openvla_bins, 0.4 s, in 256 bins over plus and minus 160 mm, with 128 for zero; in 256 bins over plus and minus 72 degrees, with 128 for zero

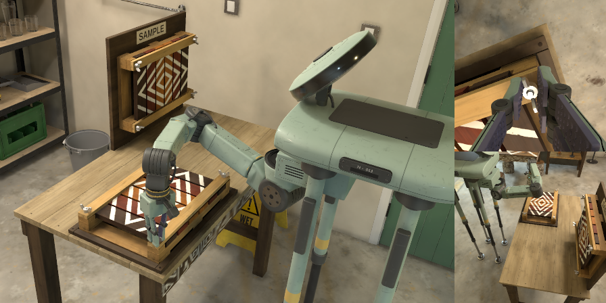R -197 239 1396, -7 87 49, -75 27 -60, 15. Base. Camera 1006, 7 -87 -49

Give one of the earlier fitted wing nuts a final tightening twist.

125 128 127 123 182 159 0 128 128 128
